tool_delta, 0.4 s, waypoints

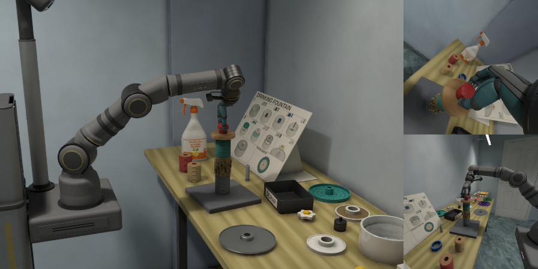R 74 450 1628, 1 100 0, -14 0 99, 32, tips 14 16 105, 18 62 105, 3 61 105. Base. Camera 722, 0 28 96, 100 0 0

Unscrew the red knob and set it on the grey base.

R502499499500500494485t501516496i499488497m500496499 B500500500
